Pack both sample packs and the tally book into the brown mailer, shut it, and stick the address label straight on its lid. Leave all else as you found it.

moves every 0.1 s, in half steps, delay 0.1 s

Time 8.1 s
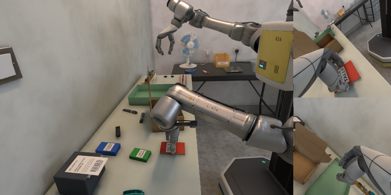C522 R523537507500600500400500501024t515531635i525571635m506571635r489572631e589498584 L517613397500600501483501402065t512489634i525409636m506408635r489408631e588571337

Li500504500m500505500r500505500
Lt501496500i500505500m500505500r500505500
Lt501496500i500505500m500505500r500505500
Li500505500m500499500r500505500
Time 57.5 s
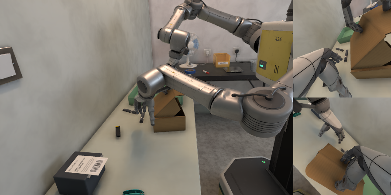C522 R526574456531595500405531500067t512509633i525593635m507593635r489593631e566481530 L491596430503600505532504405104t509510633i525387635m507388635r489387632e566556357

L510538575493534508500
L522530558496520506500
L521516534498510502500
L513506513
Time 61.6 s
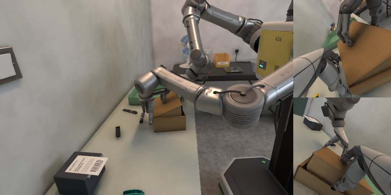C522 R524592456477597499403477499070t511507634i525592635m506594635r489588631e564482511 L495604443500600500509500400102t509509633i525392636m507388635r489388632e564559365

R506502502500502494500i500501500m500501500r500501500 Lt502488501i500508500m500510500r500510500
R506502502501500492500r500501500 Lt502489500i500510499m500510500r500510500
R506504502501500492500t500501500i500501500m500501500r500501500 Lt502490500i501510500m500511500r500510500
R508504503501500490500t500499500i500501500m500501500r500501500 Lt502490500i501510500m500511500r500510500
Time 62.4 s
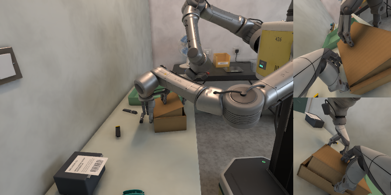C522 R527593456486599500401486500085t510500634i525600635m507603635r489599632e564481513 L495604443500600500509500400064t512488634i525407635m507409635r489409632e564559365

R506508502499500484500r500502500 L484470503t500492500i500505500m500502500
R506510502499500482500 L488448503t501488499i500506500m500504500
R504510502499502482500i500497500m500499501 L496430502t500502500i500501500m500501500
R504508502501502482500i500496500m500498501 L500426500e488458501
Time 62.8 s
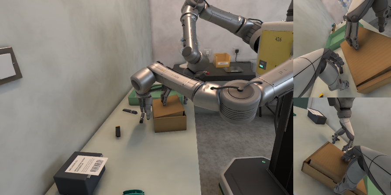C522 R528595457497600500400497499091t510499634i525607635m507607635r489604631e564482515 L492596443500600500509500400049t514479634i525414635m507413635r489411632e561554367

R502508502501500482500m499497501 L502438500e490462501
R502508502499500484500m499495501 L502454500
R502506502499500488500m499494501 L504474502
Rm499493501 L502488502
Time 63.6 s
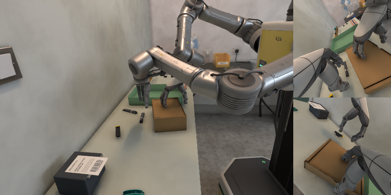C522 R528595456507600500400507500088t510499634i525603635m506604635r489604631e563483517 L492584443500600500509500400059t512487634i525412635m507411635r489411632e560547366

R506482502t501505500i500494500m500494500r500496500 L494498475504488504500t501493500i500507500m500507500r500507500
R495460510497502492500i500494500m500495500r500496500 L486498449507478509500t502490500i500510500m500510500r500510500
R480438523493506489500t501505500i500494500m500495500r500495500e516480557 L478496418513468511500t502489500i500511500m500511500r500510500
R456442545485512481500t501505500i500494500m500495500r500495500 L472496397515458513500t500500499i500501500m500501500r500506500
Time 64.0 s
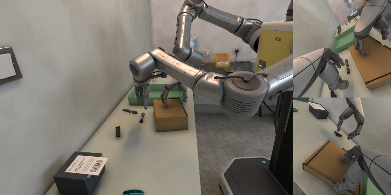C522 R527590458510599499401510501077t511504634i525597635m506598635r489599631e566479524 L489584435496600504520505402043t514479634i525420635m507419635r489419632e565550356

R432470571478518470500t501505500i500494500m500495500r500495500 L467498385517454515500t500492498i500505499m500502499r500505500
R419494584473520466500t501505500i500494500m500495500r500495500 L463500383519452518500t500501500i500502500m500502500r500502500
R419504584472520468500t501505500i500494500m500495500r500495500 L461502381519450518500t500498501i500504500m500505500r500502500
R437504567478516474500t501505500i500495500m500495500r500495500 L463500379519448518500t500499501i500502500m500504500
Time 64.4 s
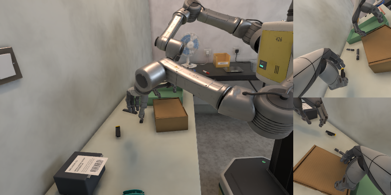C522 R514584471529594481406532510064t512510634i525589635m506592635r489593631e566492547 L480583411482597513550521416034t515474633i525425635m507424635r489425632e578557339

R460502545485512483500t501505500i500495500m500495500r500495500 L465498377519448518500t501497500i500502500m500503500
R480500525493508491500t501504500i500495500m500495500r500495500 L467500377519450518500t501490498i500506499m500503499
R493498510t501504500i500495500m500495500r500495500 L465500377517450517500t500499500i500500501m500501500
R500498502498500500500t501504500i500495500m500495500r500495500 L463502379517448517500t500498500i500501500m500501500
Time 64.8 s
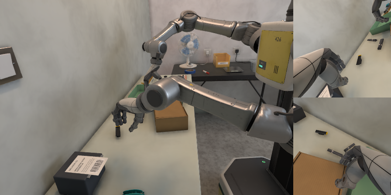C522 R506584479538588470411543513052t513516634i525582635m506585635r489586631e565499552 L472583385465592517573538444024t515469633i525430635m507428635r489426632e589563331

R502500502t501504500i500495500m500495500r500495500 L463502383517448517500t499503501i500497501m500499501
R502500502500500500500t501504500i500496500m500495500r500495500 L464520399515454515500i500499500
Rt501503500i500496500m500495500r500495500 L462546425511464513500
Rt501504500i500496500m500495500r500495500 L469560457507478509500
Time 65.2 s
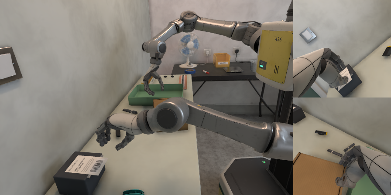C522 R506584479538587470411543513041t514521634i525577635m506579635r489580631e565499552 L463585362450586513582552476027t515471634i525427636m507427635r489426632e593574334

Ri500496500m500495500r500495500 L479552484502490504500
Rt501504500i500496500m500495500r500495500 L490532501
Ri500496500m500495500r500495500 L498514506
Rt501503500i500496500m500495500r500495500
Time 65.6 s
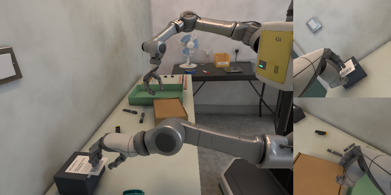C522 R506584479538587470411543513031t514525634i525571635m506573635r489574631e565499552 L458595358447584511582554483028t515471634i525427636m507427635r489426632e592579338

Rt500503501i500495500m500495500r500495500
Rt501503501i500495500m500495500r500495500
Rt501504500i500495500m500495500r500495500
Rt501506500i500495500m500495500r500495500
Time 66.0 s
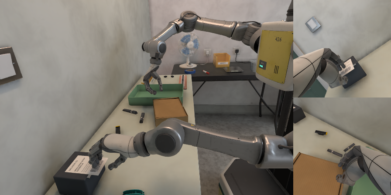C522 R506584479538587470411543513022t515528635i525566635m506566636r489567632e565499552 L458595358447584511582554483028t515471634i525427636m507427635r489426632e592579338

Rt501506500i500495500m500495500r499494500
Rt501505500i500495500m500495500r499494500
Rt501505500i500495500m500495500r500494500 L502496502
Rt501505500i500495500m500494500r500494500
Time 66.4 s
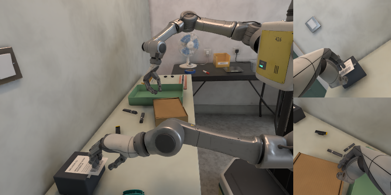C522 R506584479538587470411543513007t516535634i525559636m506559636r488559632e565499552 L458595358447584511582554483028t515471634i525427636m507427635r489426632e592579338

Rt501505500i500496500
Rt501505500 L502498502
Rt501505500 L496502504
Rt501505500 L487508507
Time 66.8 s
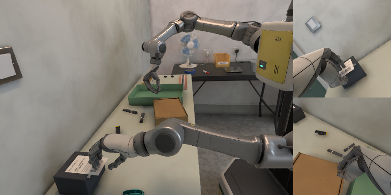C522 R506584479538587470411543513000t517541634i525555636m506555636r488555632e565499552 L458595358447584511582554483028t515471634i525427636m507427635r489426632e592579339

Rt500501500i500499500 L481510509
Rt501509497i498494498m500497499 L479508506
Rt502521491i497488494m500494496 L482504505
Rt504531484i496482491m500491495 L486502505500500502500
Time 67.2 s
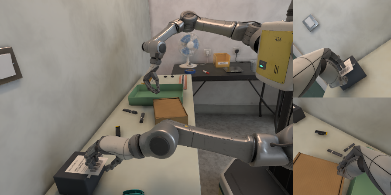C522 R506584479538587470411543513000t518544634i525554636m506554635r488555632e565499552 L454598359447584511582554483028t515471634i525427636m507427635r489426632e588578342

Rt503524489i497486493m500494496
Rt503513494i498490496m500497499 L500498502
Rt501504498i500495498m499500500
Rt500498500i499499500m499502501
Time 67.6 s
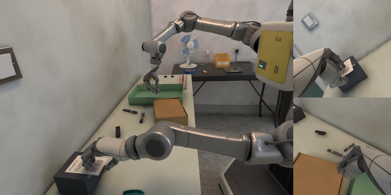C522 R506584479538587470411543513000t518547633i526555635m507552634r488555632e565499552 L452598359447584511582555483028t515471634i525427636m507427635r489426632e587577343

Lt500499500i500502500m500502500r500503500
L504492502t501495500i500505500m500505500r500506500
L506488502i500505500m500505500
Rm501500500 L506486500i500506500m500506500r500506500
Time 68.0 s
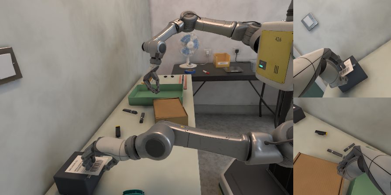C522 R506584479538587470411543513000t518544633i525555636m506554635r488555632e565499552 L452598359446584511582555483022t515469634i525431636m507430636r489430632e587577342

L506488500t501497500i500506500m500506500r500506500
Rm500499500 L504490502t501497500i500506500m500506500r500506500
L504492502t501496501i500506500m500506500r500506500
Li500506500m500506500r500506500
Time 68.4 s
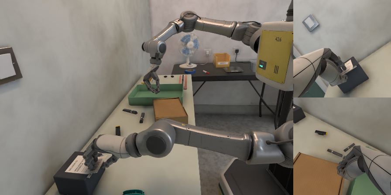C522 R506584479538587470411543513000t518544633i525555636m506554635r488555632e565499552 L453596359446584511582555483011t516465634i525438636m507438636r489437632e587577342

Ri499498499 Lt501495500i500506500m500506500r500506500
Lt501493500i500505500m500505500
Rt500502500 Li500502499m500501499
hold
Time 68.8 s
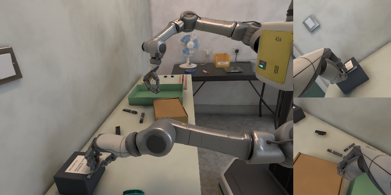C522 R506584479538587470411543513000t518544633i525555636m506553635r488555632e565499552 L453595359446584511582555483003t516461636i525442637m507442637r489444632e588577342

Lt501494498i499506498m500505498r500504499
Lt501489496i499508497m500506498r500505499
Lt502485495i498509497m499506498
Lt502485495r500502499
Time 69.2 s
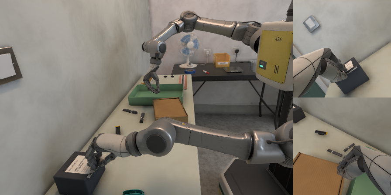C522 R506584479538587470411543513000t518544634i525555636m506553635r488555632e565499552 L452595359446583511582555483000t517461635i525445636m507443636r489446632e587577342

Rt500502499 Lt501486495
R502498502t500503499i499497499 L504500502t501487495m500504498r500502499
L504488500t501488496
L504474500t501488496
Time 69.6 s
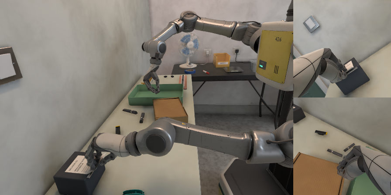C522 R506585479538587470411543513000t518544634i525555636m506553635r488555632e565499552 L452594359446583511582555483000t517458634i525445636m506444636r489446632e587576342

L506458500t500489496
L506448502t500490496
L504434504500500502500t500490497
L504420504t500490497
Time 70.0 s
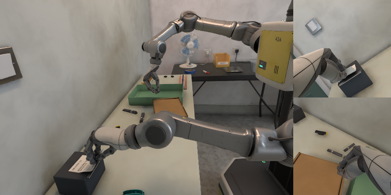C522 R506584479538587470411543513000t518544634i525555636m506553635r488555632e565499552 L453586359446584511582555483000t517458634i524446636m507444635r489448631e587573339

L513412519502498504500t500490497
L527418538502498504500t499490497
L543446562500496502500t499490497
L556476579500496502500t499490497
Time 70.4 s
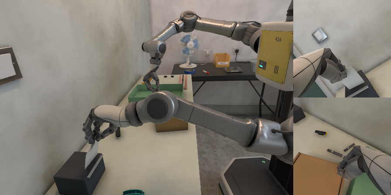C522 R506584479538587470411543513000t518544634i525555636m506553635r488555632e565499552 L456569364444582511581557485000t517458634i524446636m507444636r489448631e587572338

L561496589500496500500t499490496
L561500591500494500500t499490496
L561502591500494500500t499490497
L561504591500496500500t499490497i499505498
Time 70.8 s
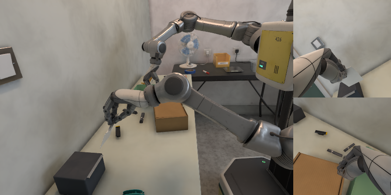C522 R506584479538587470411543513000t518544634i525555636m506553635r488555632e565499552 L469568382443582508581558488000t517458634i524446635m507444635r489448631e590583344

L561502591500496500500t499490497e501536538
L561502591500496498500t498490496
L563502591500496498500t498489496
L563502591500494498500t498489496
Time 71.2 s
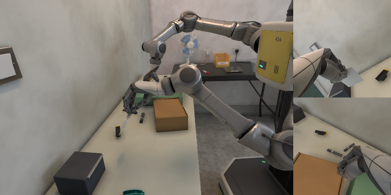C522 R506584479538587470411543513000t518544634i525555636m506553635r488555632e565499552 L482568401443582506581558491000t517458634i524447635m507444635r489448631e591591353

L561502591t498489496
L561502591498496500500t498489496
Ri500498499 L561502591498494500500t498489496
L561502591500494498500t498489496e489520567
